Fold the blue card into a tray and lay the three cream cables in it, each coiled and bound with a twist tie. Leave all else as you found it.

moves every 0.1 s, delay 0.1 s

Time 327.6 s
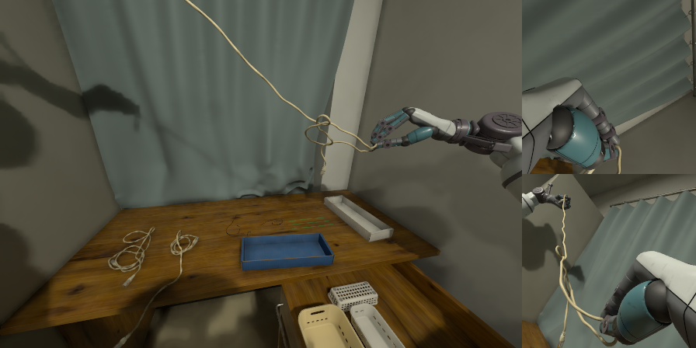C520 R590522385425558534448418524000t520549653i525563655m506562653e659569269 L412411353600500510510500400000t520450653i530437655m506438654e359521282 E494520

R502503499 L500489500
R503507499 L500478500
R504509499 L501472499
R504509499e500507496 L502472499
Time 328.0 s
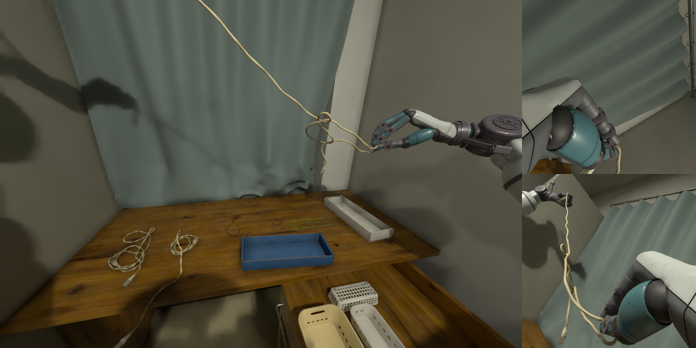C520 R591524385425558534448418524000t520549653i525563655m506562653e659570268 L412406353600500510510500400000t520450653i530437655m506438654e362517282 E494520

R504509499e498510499 L501473500
R503509499e498511499 L500473500
R503510499 L499473500
R503509499 L499473500
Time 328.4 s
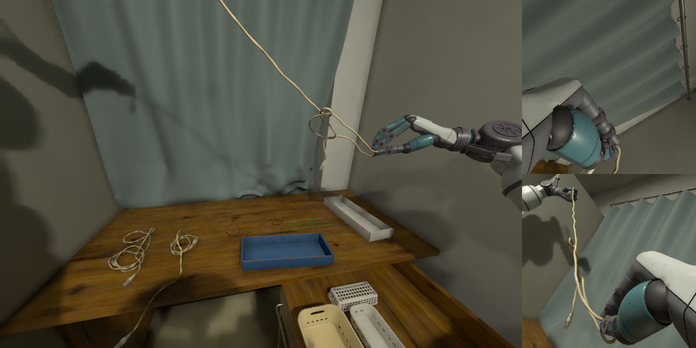C520 R592528384425557534448418524000t520549653i525563655m506562653e659573267 L412394353600500509509500400000t520450653i530437655m506438654e367505283 E494520

R504508499 L500473499
R504509499e498509498 L500473499
R504509499e496513500 L500472499
R504509499e497512499 L500472500
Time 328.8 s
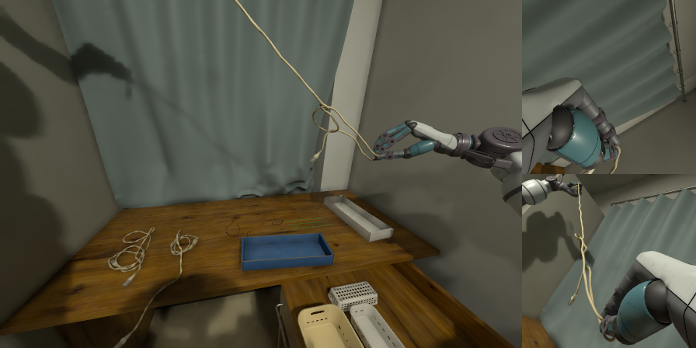C520 R593531384425557534448418524000t520549653i525563655m506562653e659576266 L412383353600500509509500400000t520450653i530437655m506438654e374493283 E494520

R504510500 L499473501
R503510500 L500473500
R503508499 L500472499
R503508498 L500474499
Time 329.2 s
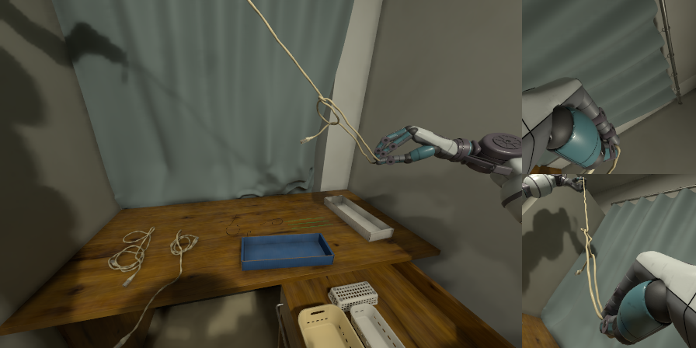C520 R594535383425557534448418524000t520549653i525563655m506562653e658579265 L412372353600500509509500400000t520450653i530437655m506438654e383479279 E494520

R503506499 L500483498
hold
hold
hold
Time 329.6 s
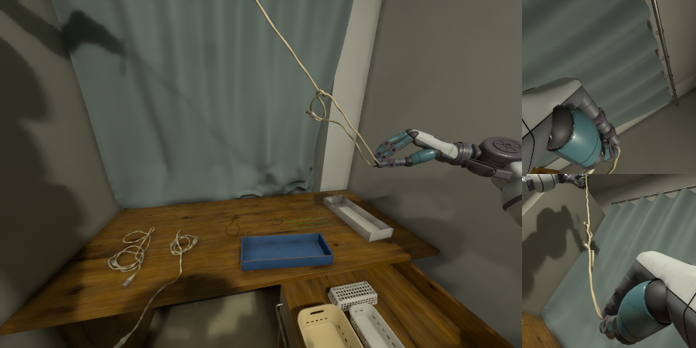C520 R595537383425557534448418524000t520549653i525563655m506562653e658580265 L413366352600500510510501400000t520450653i530437655m506438654e390469275 E494520

hold
hold
hold
hold
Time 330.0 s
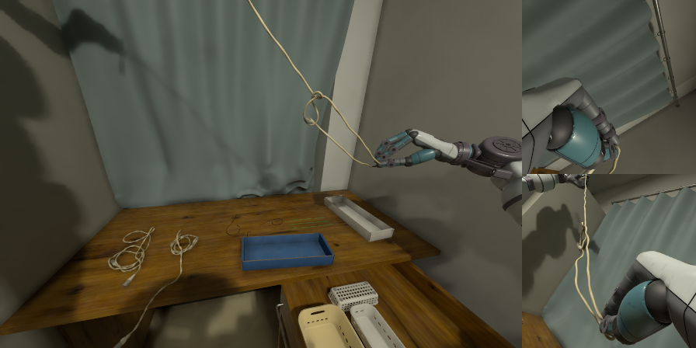C520 R595537383425558534448418524000t520549653i525563655m506562653e658580264 L412366353600500510510500400000t520450653i530437655m506438654e390469275 E494520

hold
L498500501
hold
hold
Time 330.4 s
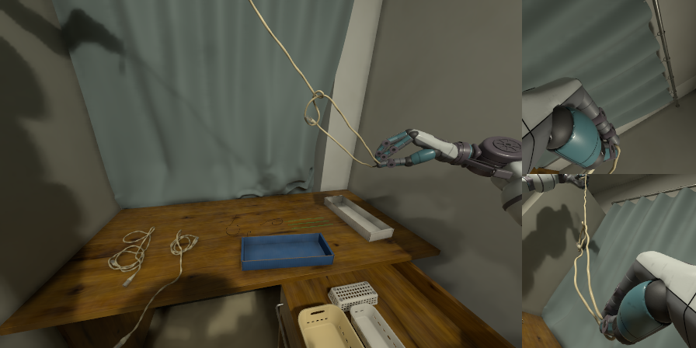C520 R595537383425558534448418524000t520549653i525563655m506562653e658580264 L412366353600500510510500400000t520450653i530437655m506438654e390469274 E494520

hold
hold
hold
hold
R501501500 L496494494500500496500
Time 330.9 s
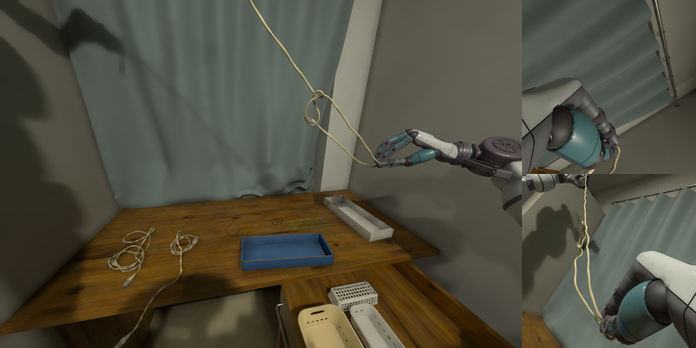C520 R595537383425558534448418524000t520549653i525563655m506562653e658580264 L412366353600500510510500400000t520450653i530437655m506438654e390469274 E494520

R503503500 L493488489501500492500
R504504500 L491484485501500490500
R503504501 L491484485501500490500e487508498
R503504501 L492484485501500490500
